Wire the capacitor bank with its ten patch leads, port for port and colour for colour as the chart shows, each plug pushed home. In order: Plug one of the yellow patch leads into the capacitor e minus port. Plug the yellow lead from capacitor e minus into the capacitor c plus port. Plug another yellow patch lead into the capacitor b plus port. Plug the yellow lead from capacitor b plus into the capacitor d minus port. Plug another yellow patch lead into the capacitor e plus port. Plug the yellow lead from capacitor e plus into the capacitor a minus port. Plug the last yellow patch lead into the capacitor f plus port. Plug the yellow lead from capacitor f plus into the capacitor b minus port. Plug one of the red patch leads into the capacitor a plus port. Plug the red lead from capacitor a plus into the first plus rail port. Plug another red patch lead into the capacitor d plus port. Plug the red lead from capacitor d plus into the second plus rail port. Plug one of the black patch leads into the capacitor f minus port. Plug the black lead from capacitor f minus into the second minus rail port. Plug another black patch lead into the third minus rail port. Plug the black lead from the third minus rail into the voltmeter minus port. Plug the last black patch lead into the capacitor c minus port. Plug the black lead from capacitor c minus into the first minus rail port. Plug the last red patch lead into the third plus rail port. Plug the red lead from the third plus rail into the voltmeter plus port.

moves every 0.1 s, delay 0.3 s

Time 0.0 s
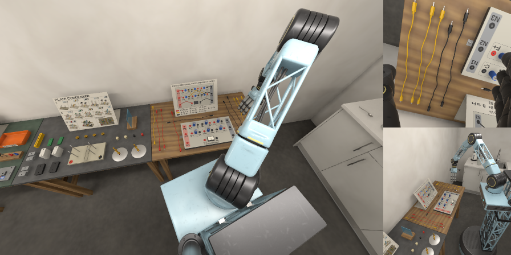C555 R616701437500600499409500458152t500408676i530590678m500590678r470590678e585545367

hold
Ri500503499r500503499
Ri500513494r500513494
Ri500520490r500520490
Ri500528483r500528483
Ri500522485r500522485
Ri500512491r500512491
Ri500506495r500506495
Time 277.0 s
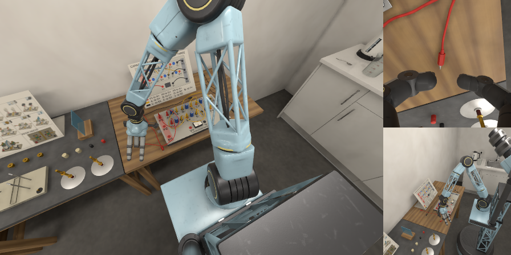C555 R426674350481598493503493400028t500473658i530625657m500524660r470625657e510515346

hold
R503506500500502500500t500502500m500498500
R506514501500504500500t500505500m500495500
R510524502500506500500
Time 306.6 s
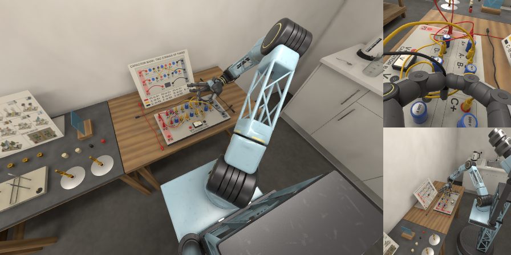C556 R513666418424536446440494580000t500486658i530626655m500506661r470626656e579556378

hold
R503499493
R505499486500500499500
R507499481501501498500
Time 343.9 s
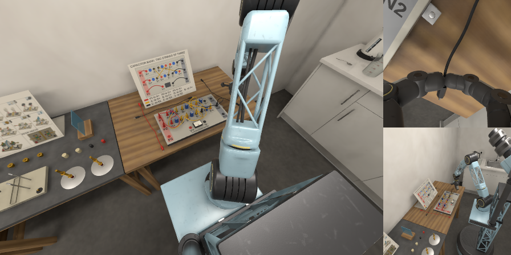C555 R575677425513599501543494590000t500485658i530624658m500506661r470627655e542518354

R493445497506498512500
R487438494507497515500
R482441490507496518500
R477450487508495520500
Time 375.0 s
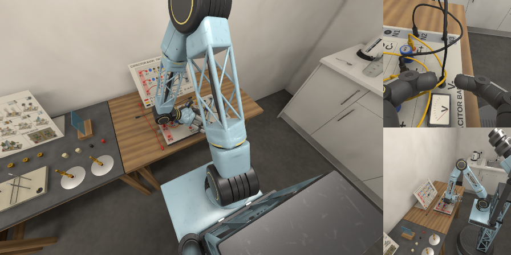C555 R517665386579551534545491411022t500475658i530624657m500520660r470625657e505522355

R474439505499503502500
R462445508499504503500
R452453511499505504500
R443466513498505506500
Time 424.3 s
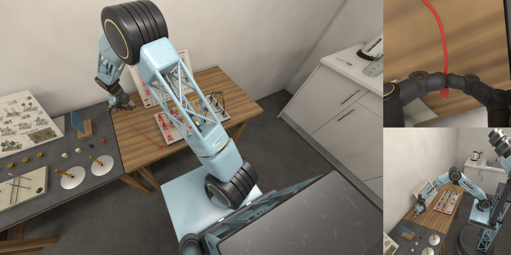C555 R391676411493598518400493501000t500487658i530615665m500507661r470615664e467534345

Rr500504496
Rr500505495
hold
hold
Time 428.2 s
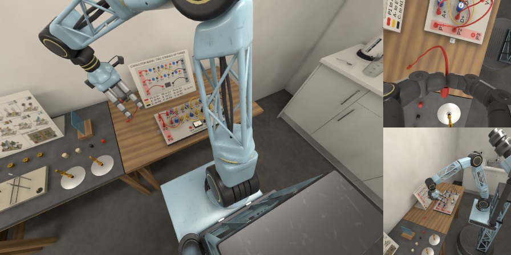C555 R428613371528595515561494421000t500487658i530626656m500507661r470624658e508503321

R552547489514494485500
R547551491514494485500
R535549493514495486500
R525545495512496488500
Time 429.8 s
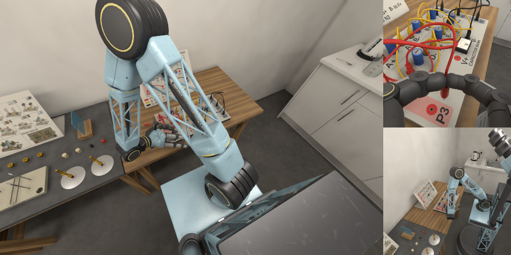C555 R474667363562544566574495433000t500487658i530626656m500507661r470624658e468529340

R488499500
R483500501
R483502501
R490506502
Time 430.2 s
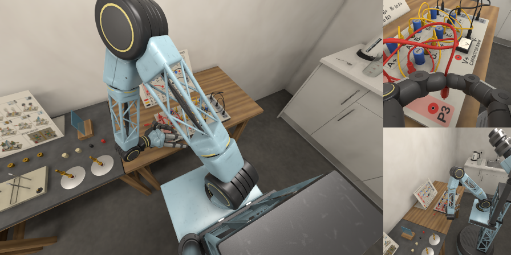C555 R471667363561544566575495433000t500487658i530626656m500507661r470624658e468529340

R498509502
R501507502
hold
hold
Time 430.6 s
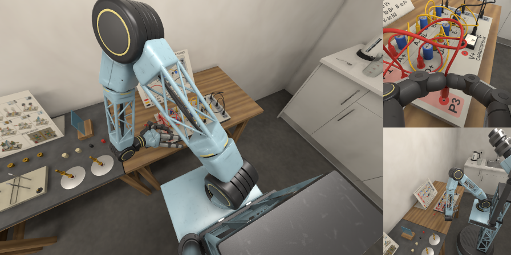C555 R467669364562544565574495433000t500487658i530626656m500507661r470624658e465532341

hold
R502502500
R503504500
R503506501
R502507501
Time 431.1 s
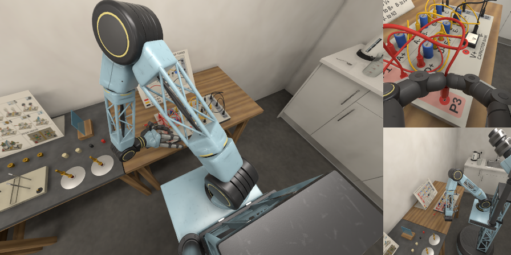C555 R467670364561544566574495433000t500487658i530626656m500507661r470624658e464533341

R502507501
R501507501
R500505499498500500500i500501499r500504496
R497504497497500501500
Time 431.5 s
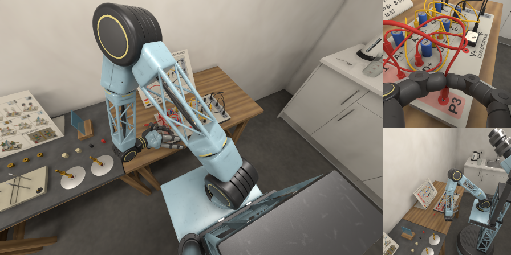C555 R468672364561544566574495433000t500487658i530626656m500507661r470624658e463535342

R497504496497500502500
R497505496497500502500
R497506497496500502500
R497507497
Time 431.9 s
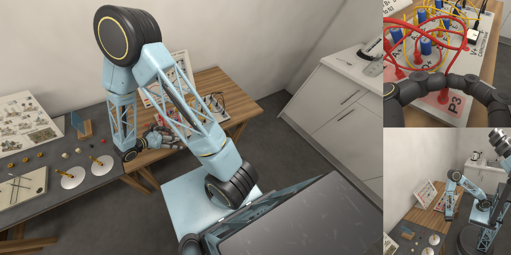C555 R468673364561545565574495433000t500487658i530626656m500507661r470625657e463535343

R498510497498500501500
R498513497
R500510500499500500500
R502508502
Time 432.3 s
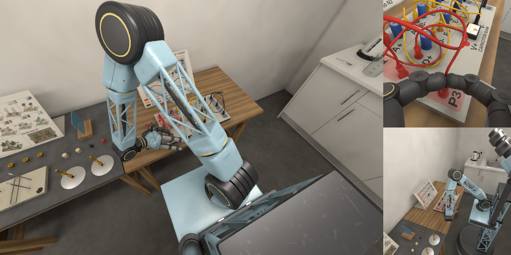C555 R466674363560549563574494433000t500487658i530626656m500507661r470625657e464534343

R500508502
R499508501
R500508499
R502508498
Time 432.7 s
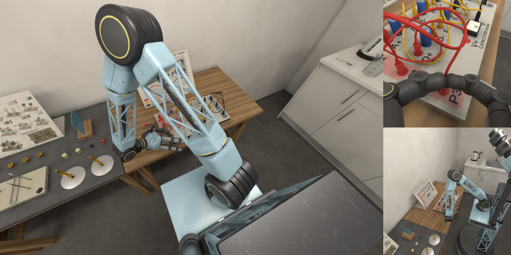C555 R466676363560550563574494433000t500486657i530626656m500507660r470625657e463535344

hold
R500507500
hold
hold
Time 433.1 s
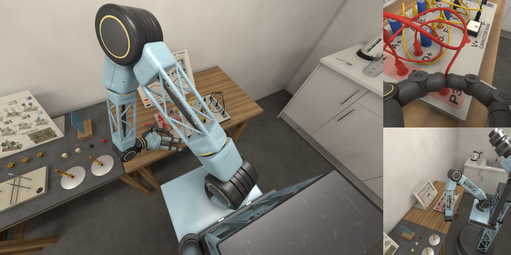C555 R466676362560550563574494433000t500486657i530626656m500507660r470625657e464535343

R500505499t500501501i500498501m500505500r500501499
R500503499t500497501m500509500
R500501499t500492501i500500499m500515500
R500497499t500488500i500505496m500516500r500501499
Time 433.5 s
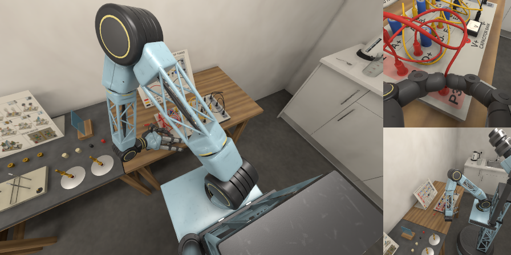C555 R466676362560550563574494433000t500486657i530626656m500507660r470625657e464535343

R499495499i500505496m500508500
R497494497t500495500i500505496
R492491492t500499500i500502498m500499501e502496496
R488486487t500501500e502493493
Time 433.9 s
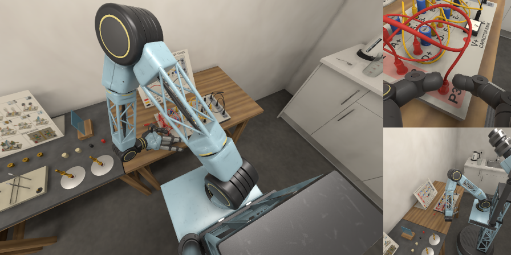C555 R466676362560550562574493434017t500480658i530621660m500520660r470624657e464535343

R486480485498501501500i500501499m500499500
R487474485496502503500
R492468490494504506500
R496463496491506508500
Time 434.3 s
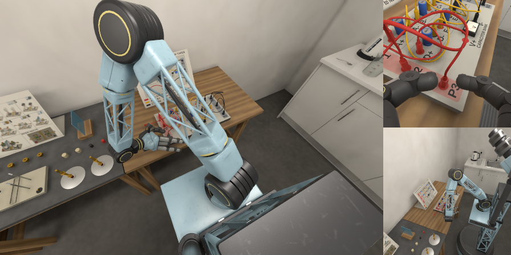C555 R462671358560550562575493434024t500475658i530623659m500523660r470624658e466531339

R497461502489507510500
R493460507488508513500
R489459511487509514500
R487460515486510515500
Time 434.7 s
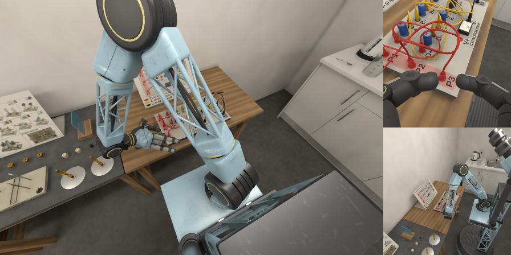C555 R459657354558562553571493430023t500476658i530623658m500522660r470624658e484516332

R479463524485512518500e539479474
R470467534483514522500e528487484
R462481542484516524500
R460498548485517524500
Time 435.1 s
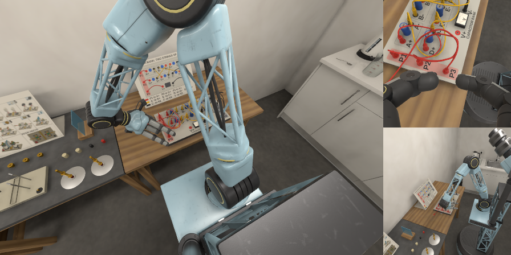C555 R455643358551578535564493423023t500476658i530623658m500522660r470624658e500506324

R463521547488516523500
R467539541491516521500
R476554531493515518500
R483563523495513514500
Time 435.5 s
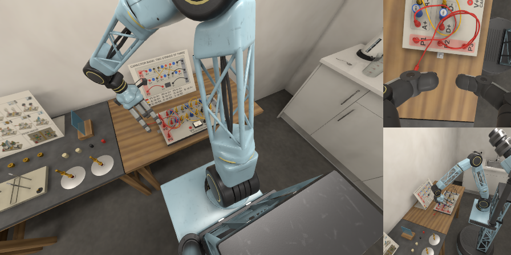C555 R440635372527596507548493412023t500476658i530623658m500522660r470624658e508505326

R492561513498511511500
R497553505499508508500
R501539501500505505500
R501527500500503503500
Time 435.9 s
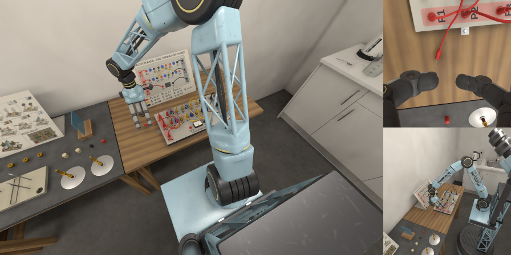C556 R428659386502600492528492404023t500476658i530623658m500522660r470624658e506518350

R501514499500502502500
hold
hold
R500500500
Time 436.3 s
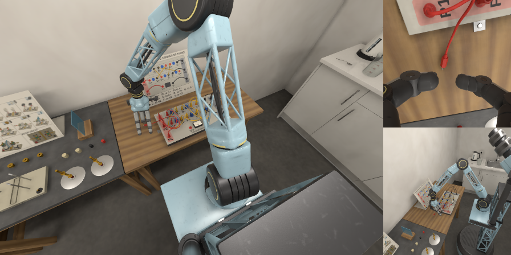C556 R427672387496600492522493403023t500476658i530623658m500522660r470624658e505522355

R500501500
R503506500500502499500
R506512500500505497500
R509520500501507496500
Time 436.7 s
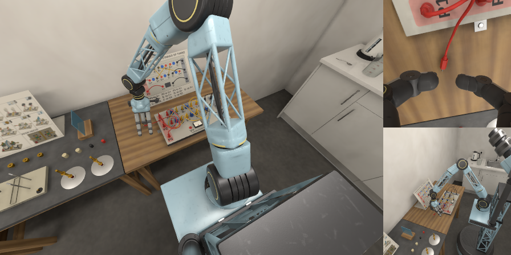C555 R427674387495600492521493403023t500476658i530623658m500522660r470624658e505523356

R511526500501508495500
R509528499501506496500
R504525500
R501518500
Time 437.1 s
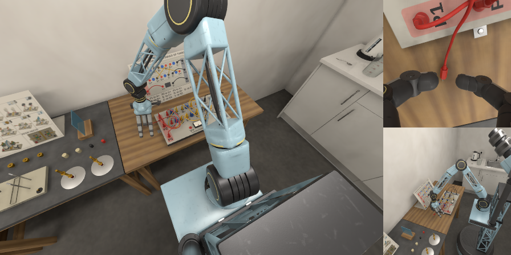C555 R430680387498600493514493401023t500476658i530623658m500522660r470624658e502524357

R500513500
hold
R500502500
hold
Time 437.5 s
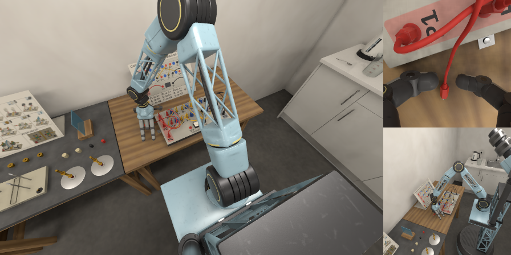C555 R432690387501600493510493401023t500476658i530623658m500522660r470624658e496529360

hold
R500498500500500498500
R500497500500500496500
R500496500500500496500
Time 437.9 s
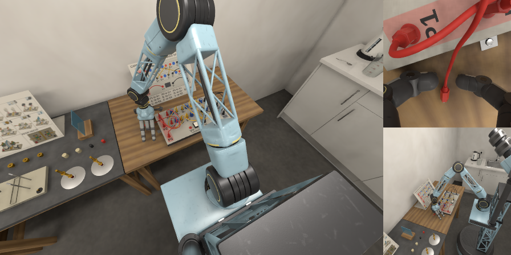C555 R432690387501600493510493401023t500476658i530623658m500522660r470624658e496530360

R500497500501500496500
R500497500
hold
hold
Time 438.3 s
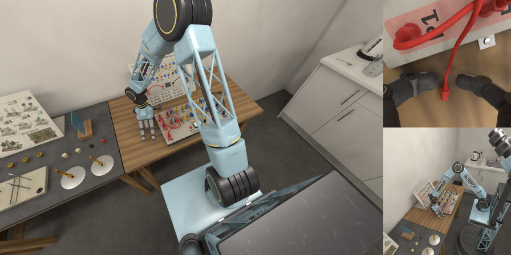C555 R432689387506600494509493401023t500476658i530623658m500522660r470624658e493530359

hold
R500499500
R500497500
hold
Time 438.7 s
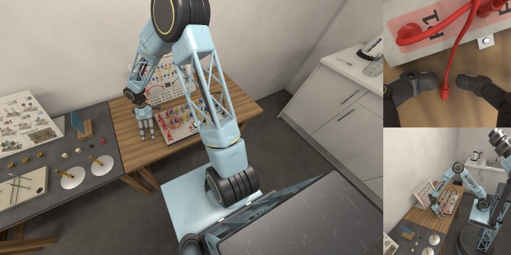C555 R432689387507600494509493401023t500476658i530623658m500522660r470624658e492529358

hold
hold
Rt500501500m500498500r500501499
Rt500504500m500495500
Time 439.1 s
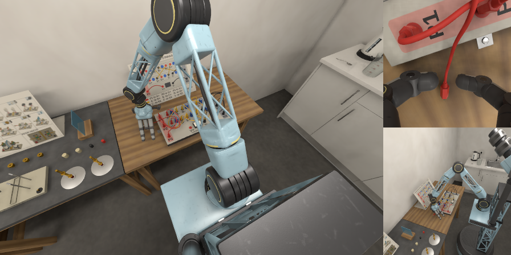C555 R432688387507600494509493401023t500476658i530623658m500522660r470624658e493529358

hold
Rt500504500m500495500
Rt500504500m500495500
Rm500495500
Rt500504500m500495500
Rt500504500m500495500
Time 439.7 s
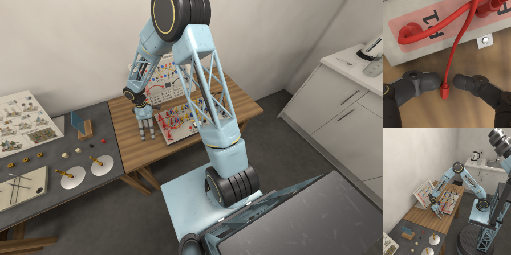C555 R432688387507600494509493401014t500480658i530623658m500517660r470623659e493529358

Rt500504500m500495500
Rt500504499m500495500
R501499500t500505499
R501493500m500496500
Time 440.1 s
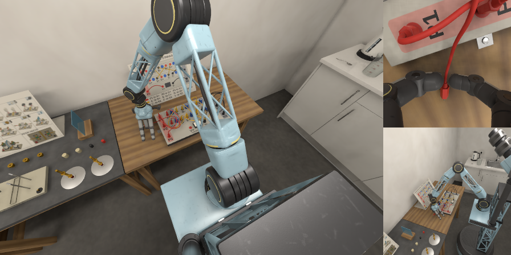C555 R432688387507600494509493401004t500484658i530623658m500511660r470623659e493529358

R501486500t500505500m500495500
R501476499t500505499
R502469499t500504497i500501499m500494496r500501499
R503470500t500510493i500498502m500484489r500498501
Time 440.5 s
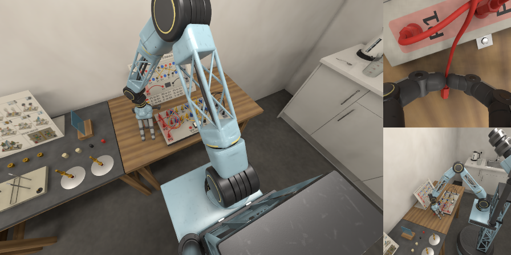C555 R432687387507600494509493401000t500487658i530623658m500508661r470623659e494528358

R503478501t500516489i500494505m500476482r500495504
R501489500499500499500t500517488i500491507m500474480r500492506
Ri500491507m500474481r500494505
Rt500514491i500492506m500478485r500495504
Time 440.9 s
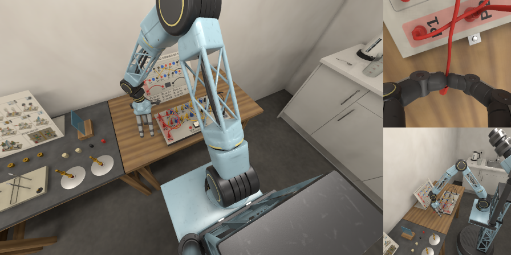C555 R433675387507600494509494401000t500488659i530622660m500507661r470620661e499522352

Rt500510493i500492505m500483489r500496503
Rt500509495i500492505m500486492
Ri500493504r500498501
Ri500493504
